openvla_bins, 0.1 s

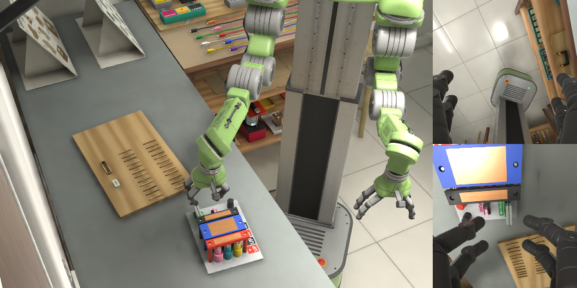R -34 149 1636, -11 58 81, -96 16 -24, 48, tips 18 -33 146, 18 31 147, -18 31 147, -18 -31 147. L 480 191 1600, 1 72 70, -100 0 1, 126, tips 18 74 147, 18 -74 147, -18 -74 147, -18 74 147. Base. Camera 1415, -1 -72 -70

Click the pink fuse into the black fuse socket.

126 128 121 128 128 128 139 128 128 128 128 128 128 128 128 128 128 128 128 128 128 128 128 128 128 255 128 128 128 128 128 128 128 128 128 128 128 128 128 128 128
